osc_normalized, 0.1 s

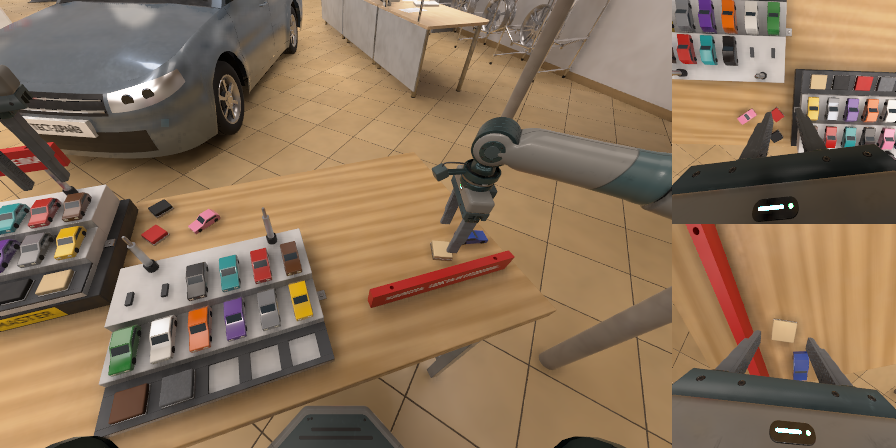R 561 -289 82, 0 0 -100, 99 -10 0, 84. L 505 522 303, 0 0 -100, -46 89 0, 42. Base. Head 0 48. Camera 134 1 595, 67 0 -75, 0 -100 0

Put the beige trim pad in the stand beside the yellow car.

[0.000, -0.002, -0.049, 0.000, 0.000, 0.000, -0.32, 0.000, 0.000, 0.000, 0.000, 0.000, 0.000, 0.35, 0.000, 0.000, 0.000, 0.000, 0.000]
